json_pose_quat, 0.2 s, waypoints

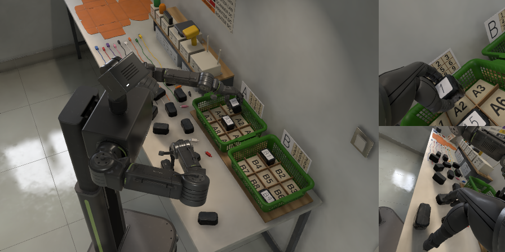R 208 127 933, -16 -6 -98, -26 97 -2, 81, tips 12 -12 103, 18 90 103, 4 91 105, -10 92 102, -24 89 85. L 419 506 961, 35 -4 -94, -84 -46 -29, 42, tips 13 -11 104, 18 -65 105, 4 -66 105, -11 -66 102, -23 -64 92. Base. Camera 543 -971 2370, -16 66 -73, 97 25 1
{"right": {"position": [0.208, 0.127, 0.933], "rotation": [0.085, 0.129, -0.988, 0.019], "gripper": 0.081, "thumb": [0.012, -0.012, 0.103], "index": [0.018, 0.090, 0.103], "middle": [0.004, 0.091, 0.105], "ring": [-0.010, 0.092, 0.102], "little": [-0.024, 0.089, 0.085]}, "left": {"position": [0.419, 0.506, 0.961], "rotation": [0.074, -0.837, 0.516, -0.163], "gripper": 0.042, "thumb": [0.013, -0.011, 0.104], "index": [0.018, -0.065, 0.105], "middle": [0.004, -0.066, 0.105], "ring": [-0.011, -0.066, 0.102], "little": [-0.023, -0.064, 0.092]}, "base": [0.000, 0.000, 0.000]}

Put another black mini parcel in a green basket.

{"right": {"position": [0.183, 0.140, 0.910], "rotation": [0.032, 0.263, -0.964, 0.008], "gripper": 0.080, "thumb": [0.013, -0.013, 0.103], "ring": [-0.010, 0.092, 0.101], "little": [-0.023, 0.089, 0.085]}, "left": {"position": [0.394, 0.564, 0.956], "rotation": [0.092, -0.881, 0.454, -0.091], "gripper": 0.027, "thumb": [0.011, -0.030, 0.101], "index": [0.018, -0.056, 0.104], "middle": [0.003, -0.060, 0.104], "ring": [-0.010, -0.064, 0.102], "little": [-0.023, -0.063, 0.092]}}
